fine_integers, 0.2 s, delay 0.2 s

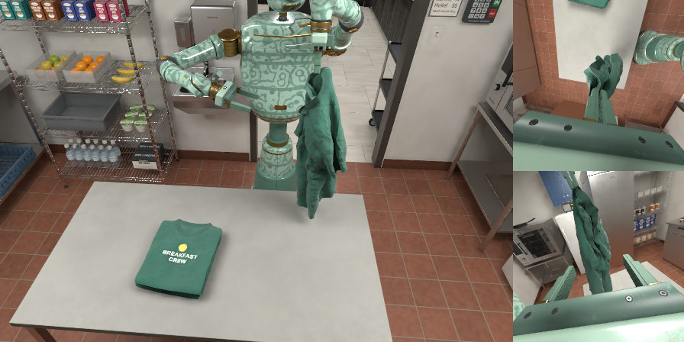R 491 -131 612, 28 94 -18, 96 -29 0, 86. L 523 91 757, 17 1 -98, -97 18 -17, 3. Base. Camera 1648 -96 1297, -75 -1 -66, -1 100 0
49116,-13062,61174,-15718,-11719,-13129,8600,52277,9110,75711,-19238,22998,-1564,293,0,0,0

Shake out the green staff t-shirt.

50469,-5919,61914,-14494,-11682,-13134,5398,52293,9187,75735,-19228,23007,-1559,0,-11,-7,-2
